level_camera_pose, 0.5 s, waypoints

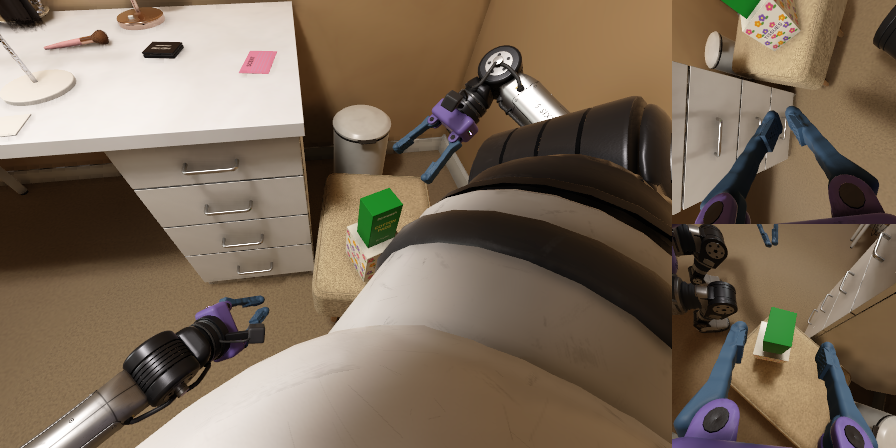R 159 407 473, -65 69 -31, -43 0 90, 86. L -153 569 226, 36 66 65, 41 51 -75, 7. Camera 1109, 0 79 61, 100 0 0
R540602368435569469457500590086 L462642307536566565541551425007

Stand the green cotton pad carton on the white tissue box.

done
